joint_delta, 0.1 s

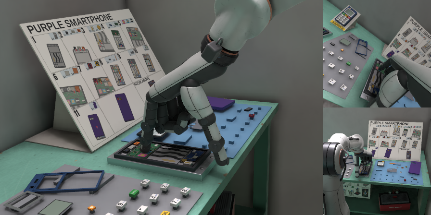R joints -6 -4 118 -19 37 5, 582 53 799, -5 -1 -100, 100 -5 -5, 100, tips 21 -16 175, 20 149 176, 8 61 105, -14 57 94, -31 55 85. Torso joints 255. Base. Camera 281 654 1098, 47 -83 -30, -88 -47 -5

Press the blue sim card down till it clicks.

R499522491494523498499t500501500i502499501m500500500r500500500l500500500 T499 B500500500
